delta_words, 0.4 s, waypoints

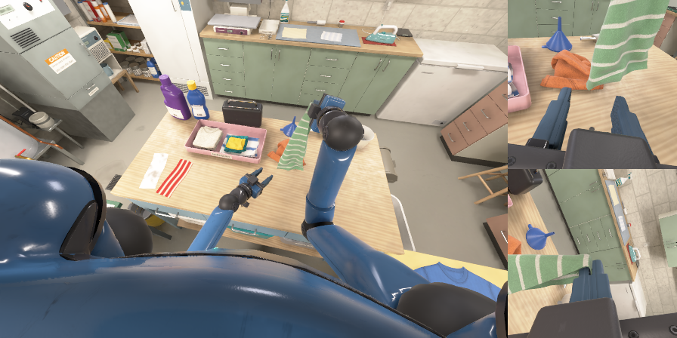R 206 355 464, 6 38 92, 24 -90 36, 2. L 51 662 382, 64 27 72, 75 0 -66, 49. Base. Camera 851, 0 85 53, 100 0 0

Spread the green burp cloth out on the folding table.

R right 0 tipaway 0 close 2 L tipaway 0 B500500500
